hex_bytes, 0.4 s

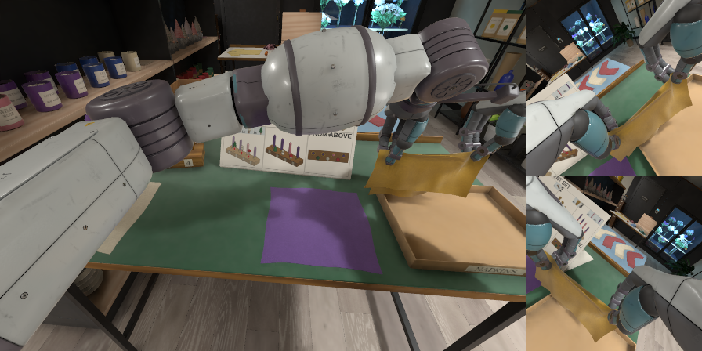R 488 279 458, 0 100 0, -11 0 99, 0, tips 22 52 151, 31 68 153, 6 66 153. L 302 295 466, -1 100 -2, -24 -2 -97, 0, tips 21 -52 151, 29 -70 154, 7 -67 152. Base. Head 4 37. Camera 445, 0 60 80, 100 0 0

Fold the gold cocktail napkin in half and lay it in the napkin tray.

57482687D800800800FFE800800800800800800800800800A5F70187F800800800FFF800800800800800800800800800800800800800800
